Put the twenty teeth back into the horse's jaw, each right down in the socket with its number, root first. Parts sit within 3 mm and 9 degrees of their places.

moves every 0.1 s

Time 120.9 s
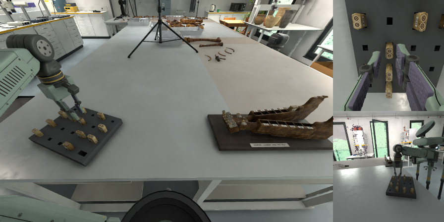C544 R410588342501600500465500406026e418552256 E499543

R494508501
hold
hold
hold
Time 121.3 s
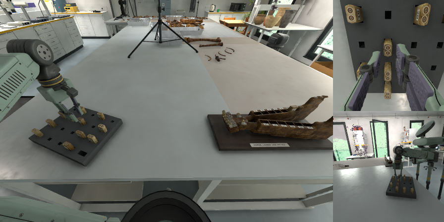C544 R408591343500600500465500406026e417553256 E499543

R500507501
R501514501
R501516501
R500511501
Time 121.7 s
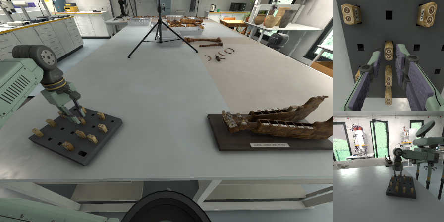C544 R408595343500600500465500406026e417555256 E499543

R500507500
R500505500
hold
hold
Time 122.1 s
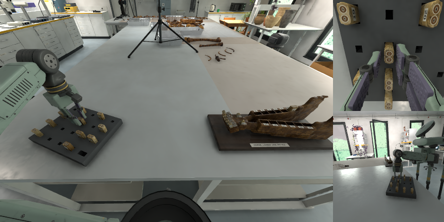C544 R408598343500600500465500406026e416556255 E499543

R500500500500500500484
hold
hold
hold
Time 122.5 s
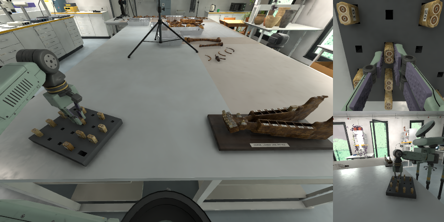C544 R408598343500600500465500406015e416556255 E499543

hold
R500500500500500500494
R500499500500500500494
R500493500
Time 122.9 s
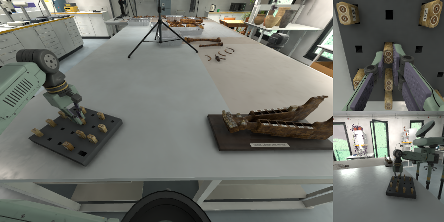C544 R408598343500600500465500406014e416556255 E499543

R500485500
R500476500500500500504
R500470500
R500469500
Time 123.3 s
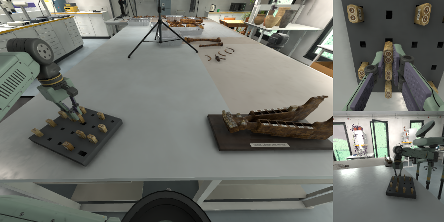C544 R408589343500600500465500406014e418552257 E499543

R501474500
R500485500
hold
R500499500
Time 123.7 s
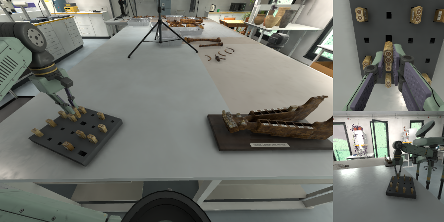C544 R408582343500600500465500406014e419549258 E499543

hold
R502499500
R513498500
R527495500500499500500
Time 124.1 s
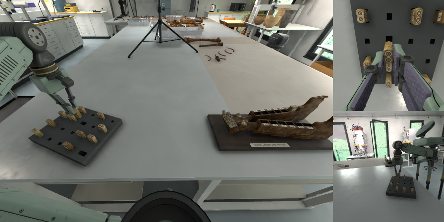C544 R410582343500600500465500406014e419549258 E499543

R541491501500498500500
R549490501500497500500
R555489501500496499500
R555489500500496499500
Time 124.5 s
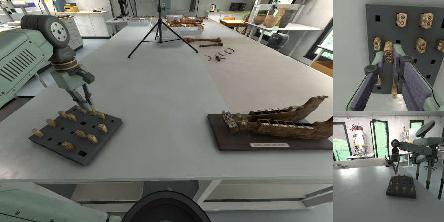C544 R426578343499600500468500405014e421545258 E499543

R556489501500496499500
R557490501500496499500e505494515
R558490501500496499500e505498520
R557491501500496499500
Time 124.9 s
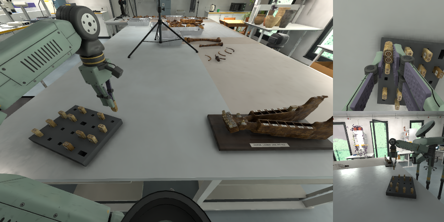C544 R452573344500600500474500403014e423542263 E499543

R556492501499496499500e509492523
R556491501500496499500e510493526
R557492501500497500500e512495529
R557493501500497500500e516490528
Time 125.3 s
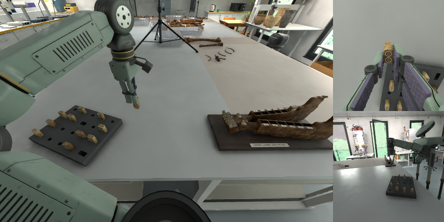C544 R475570344499600500479500402014e427538273 E499543

R557493501500496499500e520484526
R557493501500496499500e520489530
R557494501500496499500e521495535
R557495501500496499500e524495535
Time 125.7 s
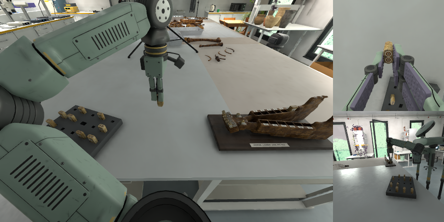C544 R499568344499600500485500401014e436534286 E499543

R556495501500496499500e527498537
R557495501500496499500e530499538
R557496501500496499500e533503540
R556497501500497500500e536499534
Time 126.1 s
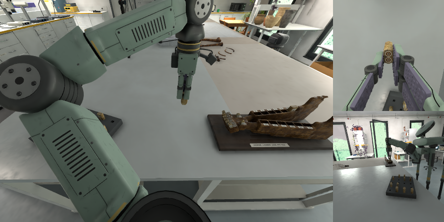C544 R522566345500600500491499400014e448533301 E499543

R558497501500497500500e540500534
R556497501501496500500e542501531
R557498500501496499500
R557499501501496499500e546501525
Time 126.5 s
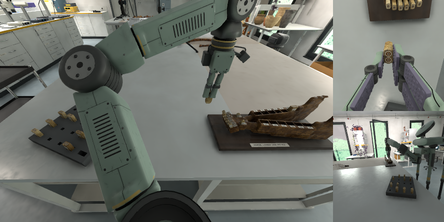C544 R546564345499600500496500400014e466532314 E499543

R557499501500496499500e549504525
R556500501500496500500e550502519
R556500501500497500500
R557500501501497499500
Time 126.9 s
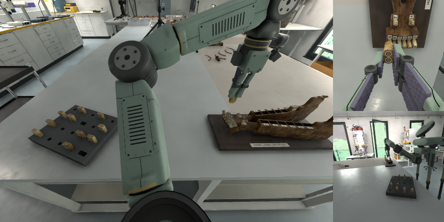C544 R569564345499600499501499400014e488533322 E499543

R558500501501496499500
R556500502501496499500
R557499501501496499500
R556500501501496499500
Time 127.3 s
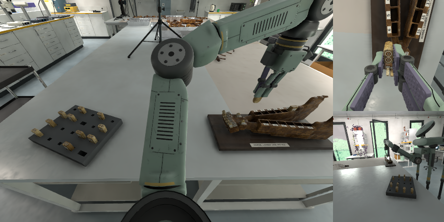C544 R590564345499600499506499400014e511532323 E499543

R556500502501496499500
R556501502501497499500
R554504502501497500500
R548507502501497500500
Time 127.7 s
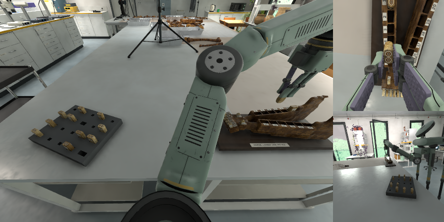C544 R613564345499600499511499401014e536535318 E499543

R536511502
R523513502
R510509502
R503503501
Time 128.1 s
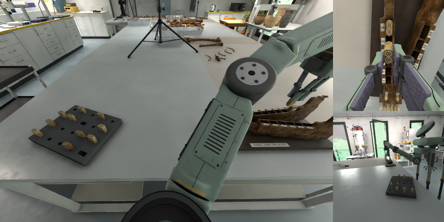C544 R627569346499600500514500401014e549539314 E499543

hold
hold
hold
R500508500500500499500
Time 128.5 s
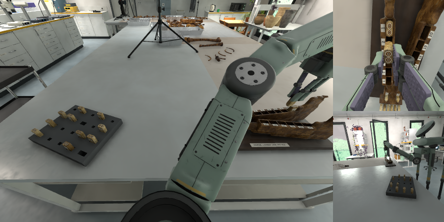C544 R627569346500600500514500401014e549539314 E499543

R500515499
R499517500
R500513500
R500510499
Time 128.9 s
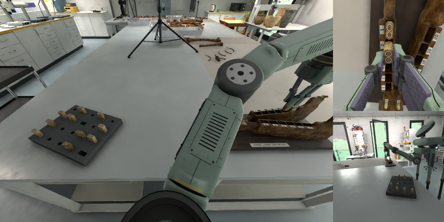C544 R627576346500600500514500401014e545541317 E499543

R500510500
R500513500
R500517500
R500516500
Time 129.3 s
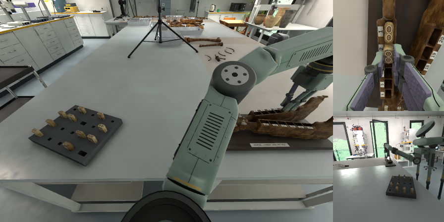C544 R627582346500600500513500401014e544543319 E499543

R500512501
R500507500
R500505500
hold
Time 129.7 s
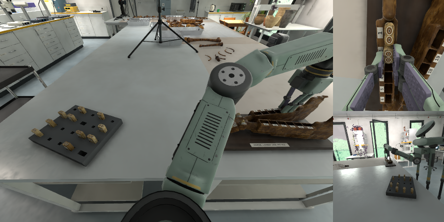C544 R627584346501600500514500401014e543544320 E499543

hold
R500502500500500500512
hold
hold
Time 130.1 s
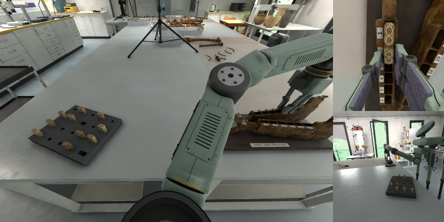C544 R627585346501600500514500401024e542544320 E499543

hold
hold
hold
R500493500
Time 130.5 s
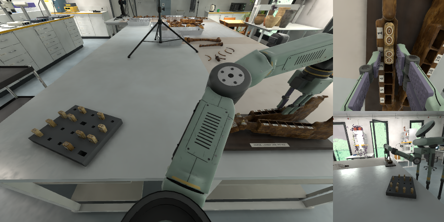C544 R627585346501600500514500401026e542544320 E499543

R499482500
R493476499
R482479497500501500500
R467485495500502500500
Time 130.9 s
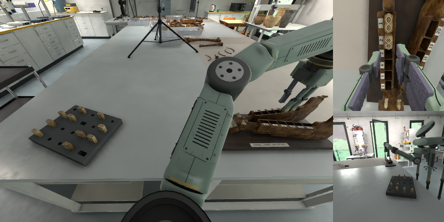C544 R622576345501600500513500401026e540541320 E499543

R453491493500503500500
R444495492499504501500
R440498491499504501500
R439500490499504501500e437500510
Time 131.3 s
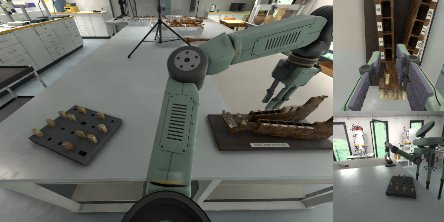C544 R600574341501600501507501400026e517536325 E499543

R439501490499504500500e441509510
R441501491499504500500e443510505
R440502491499504501500
R439501490499504501500
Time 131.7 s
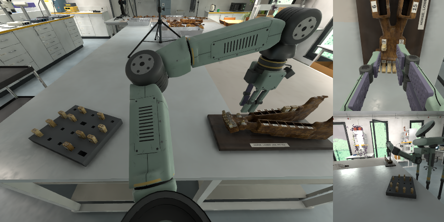C544 R576575337501600501502501400026e492539327 E499543

R440501491499504501500
R439502491499504501500e443505484
R441502491499504501500e446504480
R439503490499504501500e446509478
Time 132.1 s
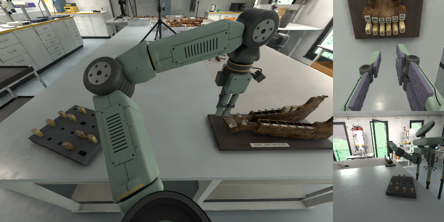C544 R554575334501600501497501400026e468541321 E499543

R440503491499504501500e449515478
R439503491499504501500e449517474
R441503491499504501500e451510466
R439503490499504501500e450503455
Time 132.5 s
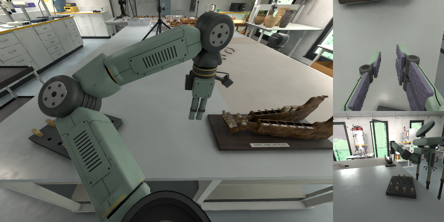C544 R527577330501600500491500400026e447547309 E499543

R440503491500504501500e454497447
R440503491500504501500e458498443
R441504491499504501500e464499442
R442504491499504500500e470499441
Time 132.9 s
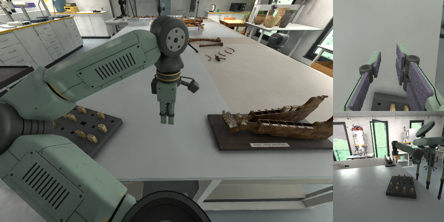C544 R502578326500600500485500401026e429547287 E499543

R441504491499504500500e474501440
R441504490500504501500e481501441
R442505491500504501500e486500441
R442505491500504501500e491500444
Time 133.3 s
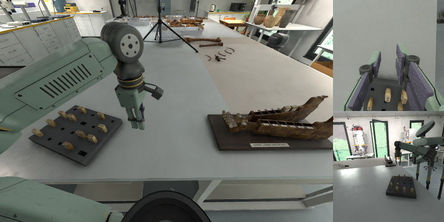C544 R478580322501600500479500402026e420548261 E499543

R441505491500504501500e495500447
R440506491500504501500e497504453
R440505491500504501500e501500456
R442505491499504501500e502501464
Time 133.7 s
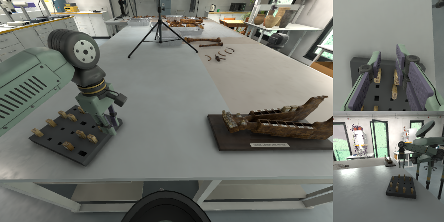C544 R453582318500600500474500404026e419549241 E499543

R440505491500504501500e505497465
R442506491500504500500e503503473
R442506491500504501500e505499477
R444507491500504501500e505498482
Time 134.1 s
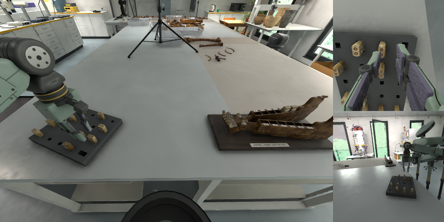C544 R429585314501600500468500405026e420549229 E499543

R444509492500504501500e502502487
R454512493
R467516496500501501500
R482514498
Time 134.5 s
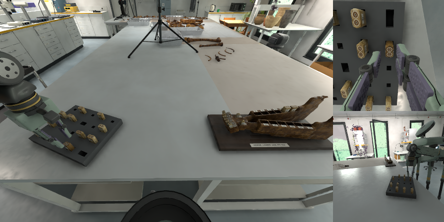C544 R412590311501600500465500406026e420552225 E499543

R493507500
hold
hold
R501500501
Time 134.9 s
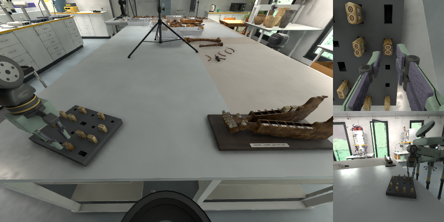C544 R411591311500600500465500406026e420553225 E499543

hold
R501501500
R500508501500501500500
R500515501
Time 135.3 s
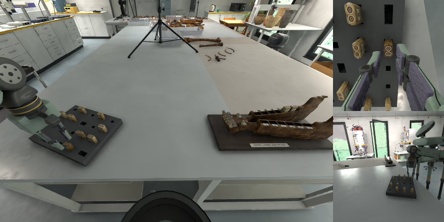C544 R411593312500600500465500407026e420554225 E499543

R500516501
R500513500
R500508500
R500505500
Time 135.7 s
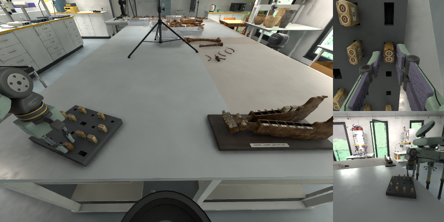C544 R411598312500600500464500407026e419557224 E499543

hold
hold
R500500500500500500484
hold
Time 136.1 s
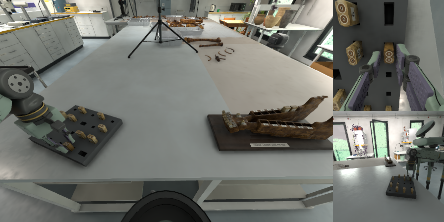C544 R411598312500600500464500407024e419557224 E499543

hold
hold
hold
hold
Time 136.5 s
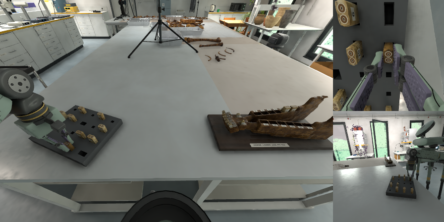C544 R411598312500600500464500407015e419557224 E499543

R500498500500500500494
R500493500
R500486500
R500476500
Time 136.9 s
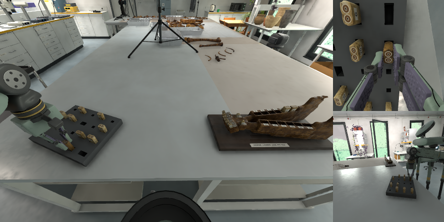C544 R411594312500600500464500407015e419556224 E499543

R500470500
R500469500
R500474500
R500485500
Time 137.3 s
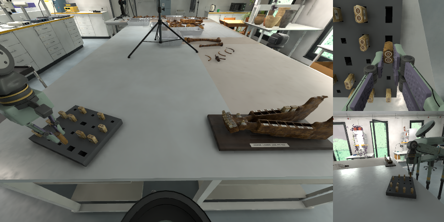C544 R411583312500600500464500407015e421550226 E499543

hold
hold
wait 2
R514497502
R528494505500499500500
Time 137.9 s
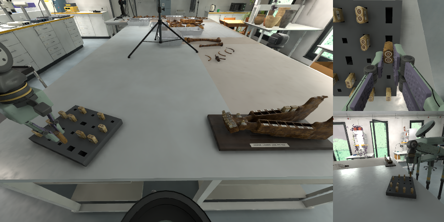C544 R413582312500600500465500406015e421549227 E499543

R543490507500497501500e505486503
R550489508500496500500e505485507
R555489509500496499500e501491513
R556489509500496499500e498496519
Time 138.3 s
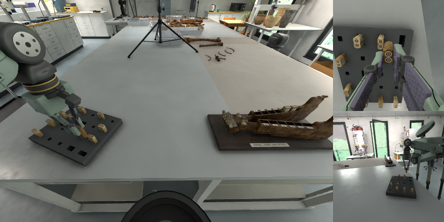C544 R429578315499600500468500405015e422544230 E499543

R557489509500496499500e497497523
R557489509500496499500e498496528
R557490509500496499500e498496533
R556491509500496499500e498499538
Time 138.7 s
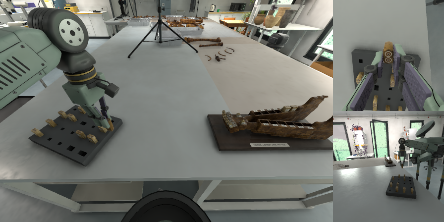C544 R456574319499600500474500403015e422542241 E499543

R556491510500496499500e500499543
R557491510500496499500e503499548
R557492509500496499500e507496549
R557493509500496499500e512493549
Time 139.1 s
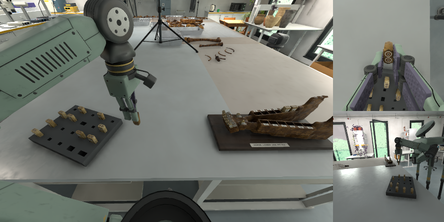C544 R479570323499600500480500402015e423541259 E499543

R558493509500496499500e517491550
R558493510500496499500e522485545
R556494509500496499500e527480539
R556494509501496500500e529486542
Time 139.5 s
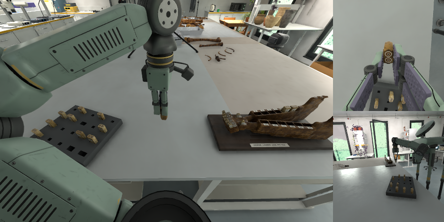C544 R502567326499600499486499401015e432534278 E499543

R558495510501496500500e531495550
R557496510500496499500e535499551
R557496510500496499500e539501550
R558496509501496499500e542499544
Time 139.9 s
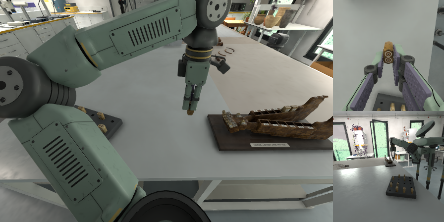C544 R526565330499600499492499400015e447532298 E499543

R559497509501496499500e546501543
R558498510500496499500e548500537
R557499510500496499500e551505536
R557500510501496499500e552503529
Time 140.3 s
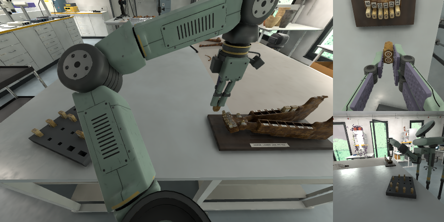C544 R550564334499600499497499400015e467532315 E499543

R558500510501496500500e553500522
R557500510501496500500e555505521
R556500510501496499500e555506517
R557501510500496499500
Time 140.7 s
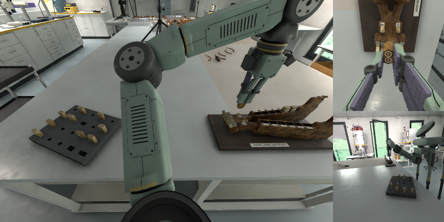C544 R574564337499600499503499400015e490534324 E499543

R557501510500496499500
R557500510501496499500
R557501511501496499500
R556501511501496499500
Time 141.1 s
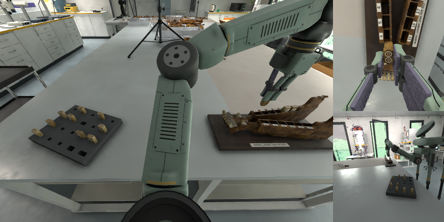C544 R597564341499600499509499400015e514534324 E499543

R553504510501496500500
R549507510
R537511508501498499500
R524514506
